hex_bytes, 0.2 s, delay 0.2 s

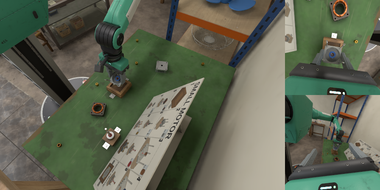R -469 287 142, 65 7 75, 70 -42 -57, 110. L -114 533 395, -3 100 -6, -84 1 55, 57. Base. Camera 617, 0 87 50, 100 0 0

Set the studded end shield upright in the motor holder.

8008008008008008000007F87FB80E805A567DC91C800800800
